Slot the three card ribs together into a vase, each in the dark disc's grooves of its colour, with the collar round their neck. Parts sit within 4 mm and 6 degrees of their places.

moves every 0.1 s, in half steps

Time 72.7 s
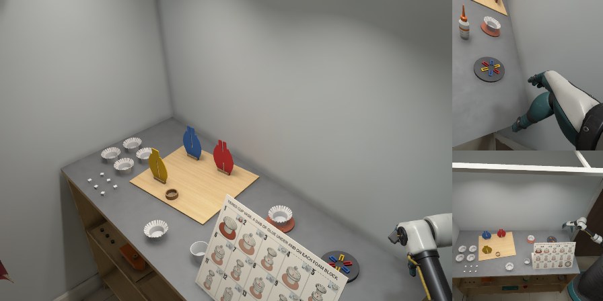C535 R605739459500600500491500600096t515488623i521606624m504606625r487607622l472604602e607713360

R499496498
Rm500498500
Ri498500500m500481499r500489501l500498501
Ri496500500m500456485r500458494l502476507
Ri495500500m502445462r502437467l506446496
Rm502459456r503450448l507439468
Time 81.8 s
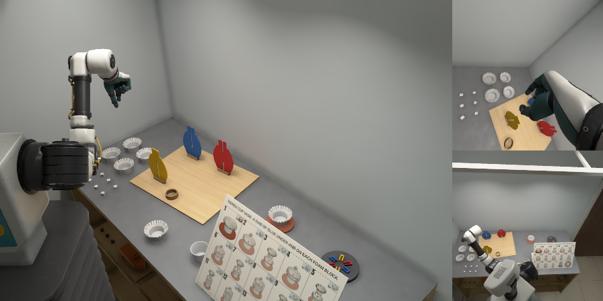C535 R390686601500600500503500600014t515526624i515567625m506544574r490540566l479539560e380692520

B531527498
B528524498
B526522498
B523519498
B521517498
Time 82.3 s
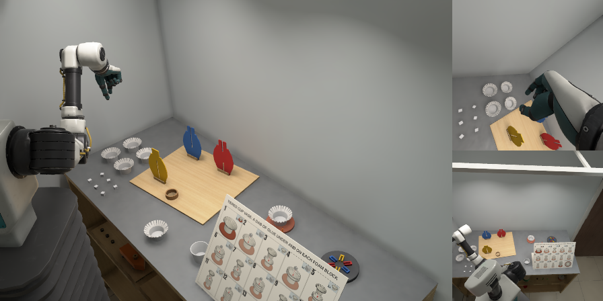C535 R380686615500600500504500600014t515526624i515567625m506544574r490540566l479539560e368692535

B518515499
B515513499
B512511499
B509508499
B506505500
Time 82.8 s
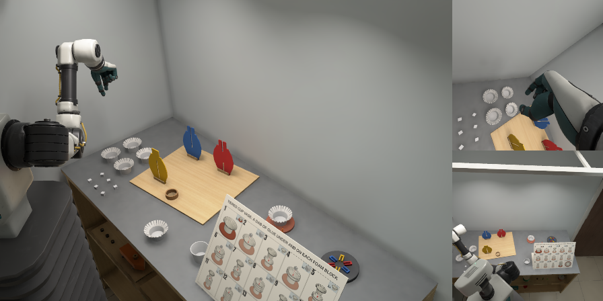C535 R375686622500600500504500600014t515526624i515567625m506544574r490540566l479539560e362692543

B503503500
hold
hold
hold
hold
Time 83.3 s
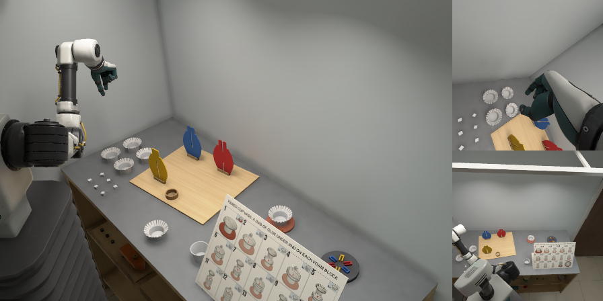C535 R375686622500600500504500600014t515526624i515567625m506544574r490540566l479539560e361692543

hold
R522510502500506500500
R548522502502514499500
R575534504502522499500
R584540505504526498500
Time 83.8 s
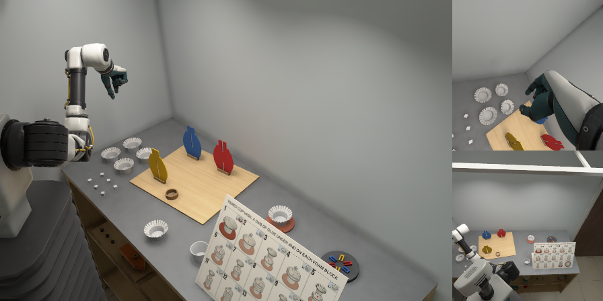C535 R386692624500600501515499599014t515526624i515567625m506544574r490540566l479539560e367695543

R591544506504526498500
R591544506504526498500
R592542508503528497500
R590542509503528497500
R591544506504528498500
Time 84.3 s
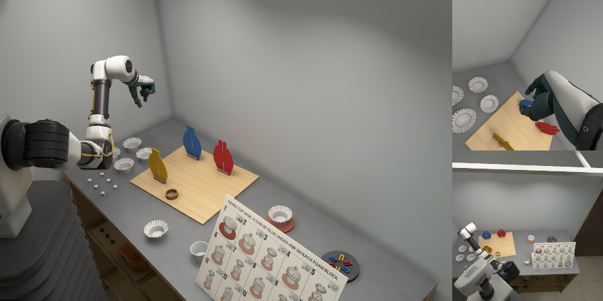C535 R409704626502600503537497593014t515526624i515567625m506544574r490540566l479539560e382701539

R591544506504526498500
R594544507504526498500
R592542508503526497500
R591542506503528497500
R591542506504528498500
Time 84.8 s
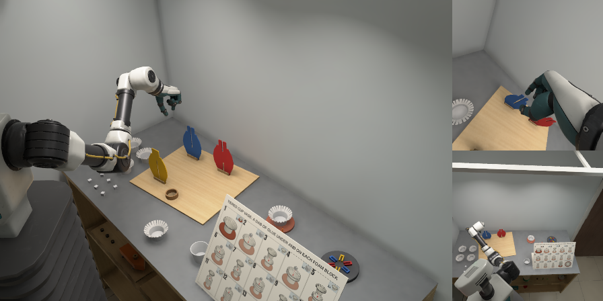C535 R433716628504600504558494581014t515526624i515567625m506544574r490540566l479539560e396703536

R592544508504528498500
R592540508503526497500
R582538505503524497500
R569532504504520498500
R539518501502512499500
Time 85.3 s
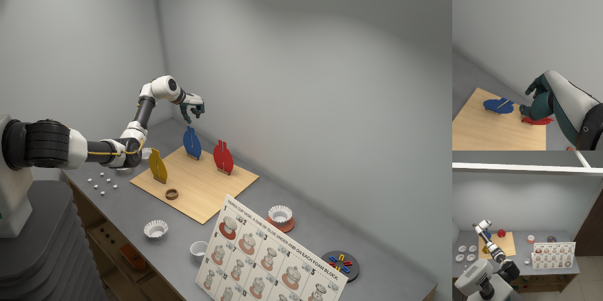C535 R454726630506600505573492568014t515526624i515567625m506544574r490540566l479539560e405699537

R517502500501506497500
hold
hold
hold
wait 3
R497494497
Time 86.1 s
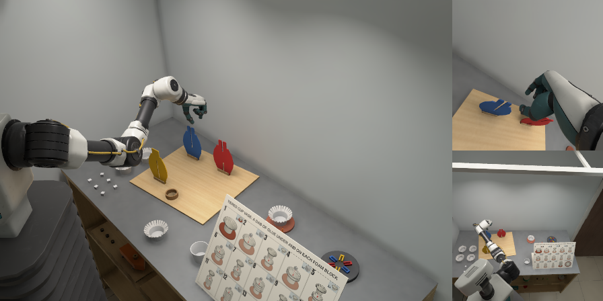C535 R456727630507600506574491567014t515526624i515567625m506544574r490540566l479539560e406698537

R494492496
hold
hold
hold
R495518493
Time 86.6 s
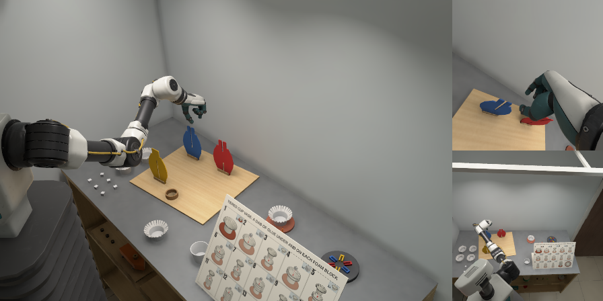C535 R455726629507600506574491567014t515526624i515567625m506544574r490540566l479539560e406698537

R494540490501498502500
R491558489501496502500
R494558491
R495558493
R496552495
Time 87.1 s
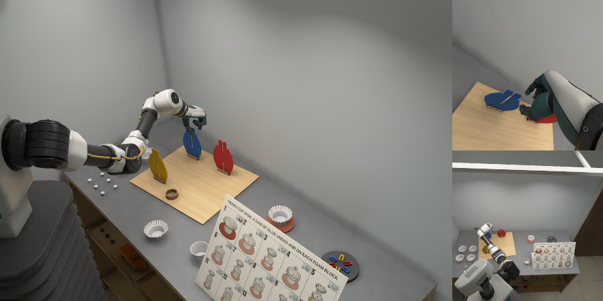C535 R454740628506600506573492568014t515526624i515567625m506544574r490540566l479539560e405703533

R497542497
R497532499
R497516499
R497506499
hold
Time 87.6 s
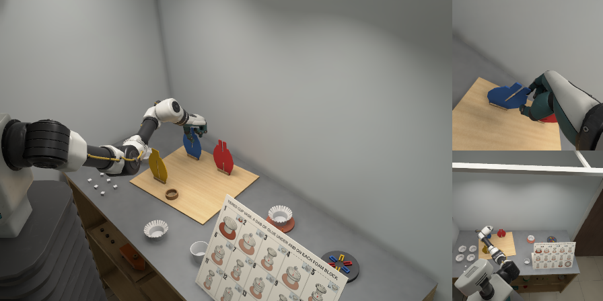C535 R454748628506600506573492568014t515526624i515567625m506544574r490540566l479539560e404703533

hold
hold
hold
Rt500505500i500496500
hold
Rt500505500
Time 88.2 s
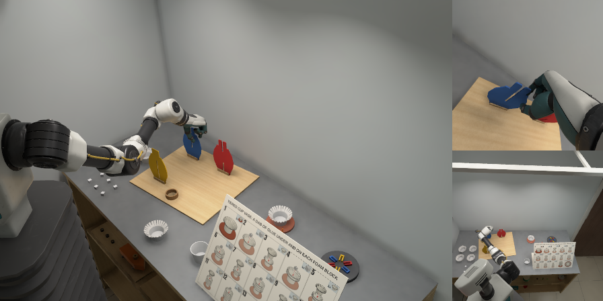C535 R454748628506600506573492568009t515530624i515564625m506544574r490540566l479539560e404703533

Rt500504500i500496500
Rt500504500i500496500
Rt500504500i500496500
Rt500504500i500496500
Rt500504500i500496500
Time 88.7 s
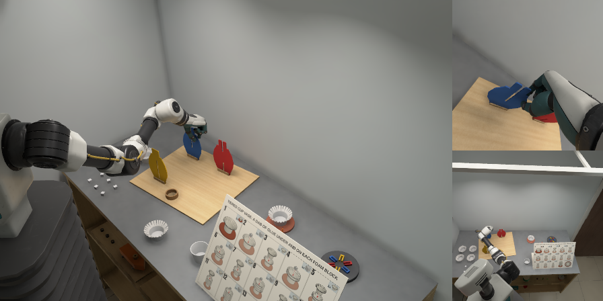C535 R454748628506600506573492568000t515536624i516559625m506544574r490540566l479539560e404703533

Rt500504500i500496500
Rt500504500i500495500
Rt500504500i500495500
Rt500504500i501495500
Rt501503499i501497499
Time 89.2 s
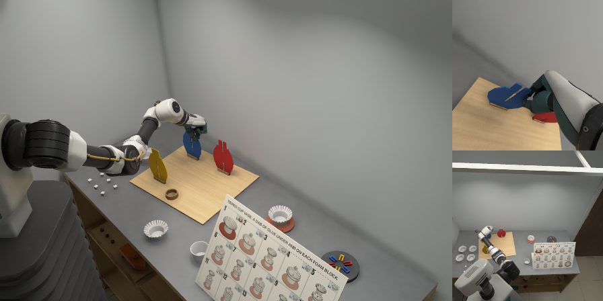C535 R454748628506600506573491568000t515540625i516555626m506544574r490540566l479539560e404703533

Rt501507497i501493497m500500498r500500498l500501498
Rt501509496i501491495m500500497r500500497l501500497
Rt501511496i501494497m500500497l501501497
Rm500500497r500500497l501501497
Rt501509497m500500497r500500497
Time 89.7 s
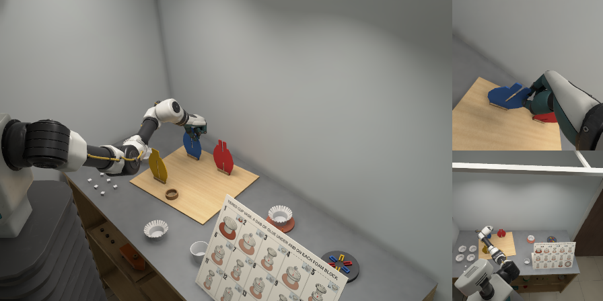C535 R454748628506600506573492568000t515541624i516554626m506544570r490540562l479540556e404703533

hold
Ri501492497m500500497r500500497l500500498
Rl501499499
hold
hold
Rl501499500
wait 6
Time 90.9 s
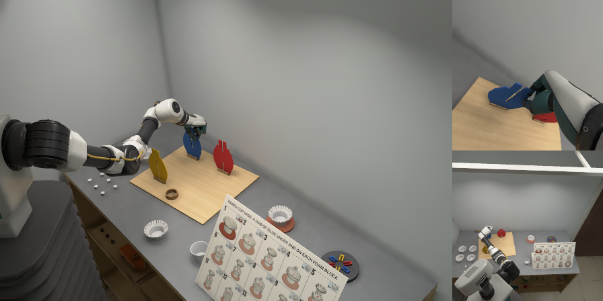C535 R454748628506600506573492568000t515541624i516554625m506544567r491540559l480539554e404703533

R498474496
R498452496
R499436498
R497438499
R497456499
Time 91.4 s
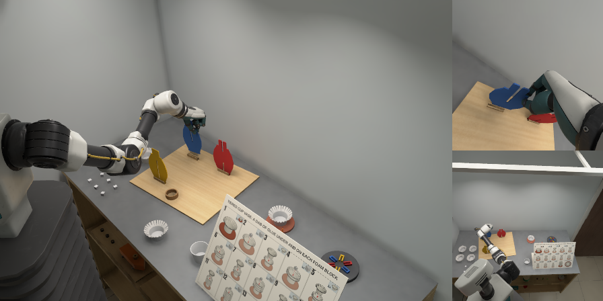C535 R454738628506600506573491568000t515541624i516554625m506544567r491540559l480539554e405703533

hold
hold
hold
hold
B499500499
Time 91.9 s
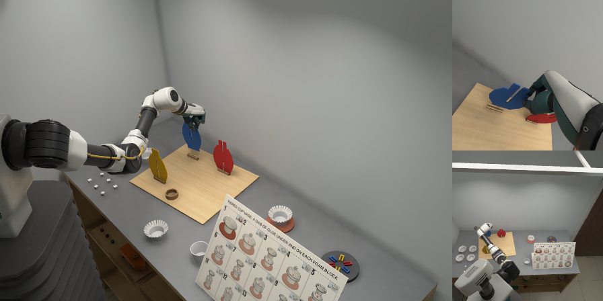C535 R454736628506600506573492568000t515541624i516554625m506544567r491540559l480539554e405702533

B491502493
B476505481
B461509469
B452511461
B451511461
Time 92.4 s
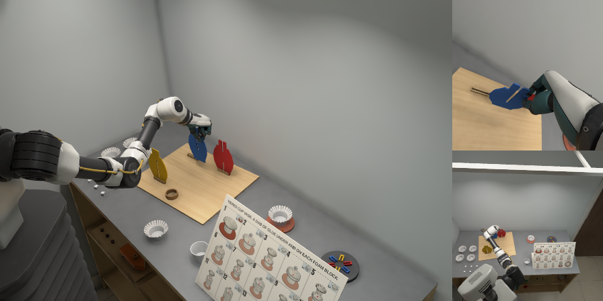C535 R462736604506600505578492562000t515541624i516554625m506544567r491540559l480539554e406704512

B457510466
B470507476
B489502488
B504492491
B514478483
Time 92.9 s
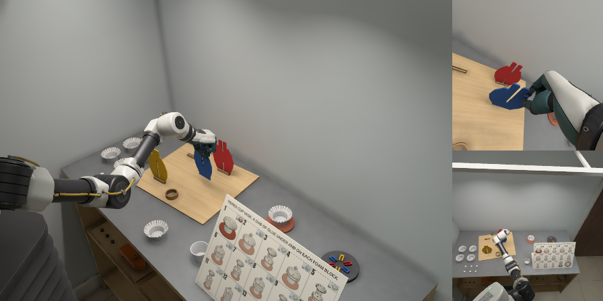C535 R468735580507600505583491555000t515541624i516554625m506544567r491540559l480539554e406701496

B519465472
B521456464
B522453462
B520457465
B515468474
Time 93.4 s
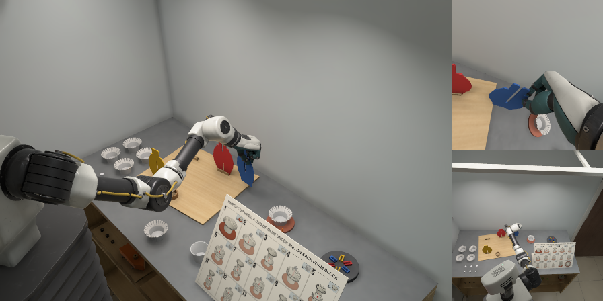C535 R510737568507600504589492545000t515541624i516554625m506544567r491540559l480539554e435702491

B508483485
hold
hold
hold
hold
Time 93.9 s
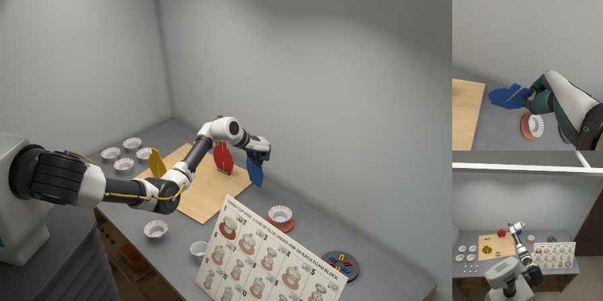C535 R513735565508600504590491543000t515541624i516554625m506544567r491540559l480539554e439703489

hold
hold
hold
hold
hold
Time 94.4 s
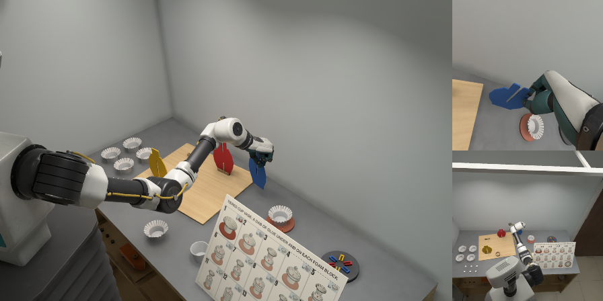C535 R516736565507600504590492543000t515541624i516554625m506544567r491540559l480539554e440702489

hold
R498492496
R505470491
R513444479
R531442453
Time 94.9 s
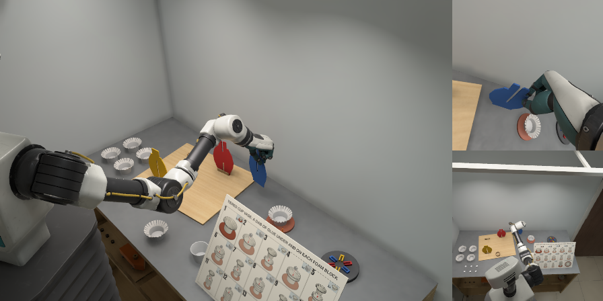C535 R517731563508600504590491543000t515541624i516554625m506544567r491540559l480539554e442702488

R544460428503500501500
R556480410
R560490404503498501500
R562496403
R561494406503498501500
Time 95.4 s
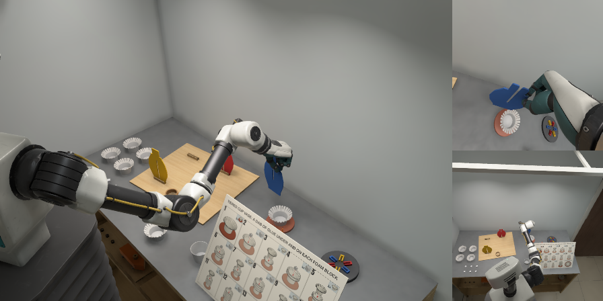C535 R530726542507600506590491543000t515541624i516554625m506544567r491540559l480539554e455703469

R559494407
R561494406503500501500
R561496406504500500500
R561496406
R558496405
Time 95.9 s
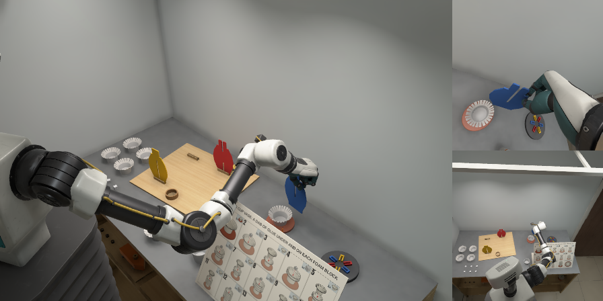C535 R546726518506599508590491543000t515541624i516554625m506544567r491540559l480539554e467696444

R560494404502500499500
R561494406
R561496406504498500500
R561496406
R561496406
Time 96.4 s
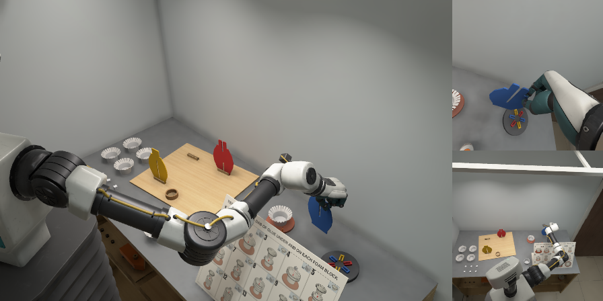C535 R562726494506599511589490544000t515541624i516554625m506544567r491540559l480539554e474679426

R559504407502500499500
R554516411503500501500
R536538436
R518554465502500499500
R502546488
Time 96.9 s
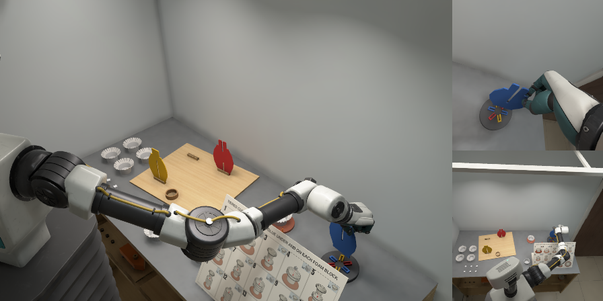C535 R574733476505599513589489544000t515541624i516554625m506544567r491540559l480539554e475678427

R495520498
R494500500
hold
hold
hold
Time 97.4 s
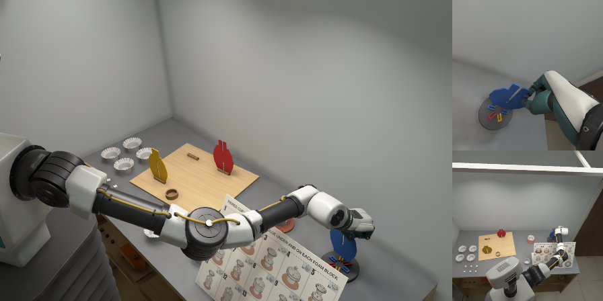C535 R574736476506599513589489544000t515541624i516554625m506544567r491540559l480539554e475680429

hold
hold
R492494501
hold
hold
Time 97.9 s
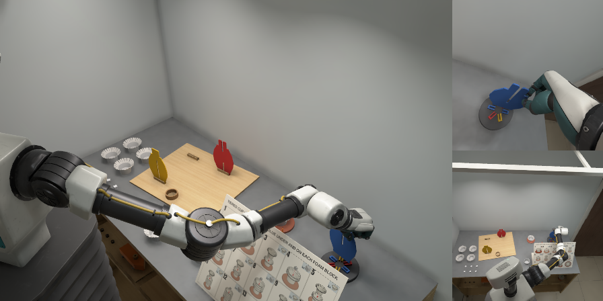C535 R574736476506599513589489544000t515541624i516554625m506544567r491540559l480539554e475680429

hold
R495510498503500503500
R497524497505500507500
R495530498505500507500
R494522500
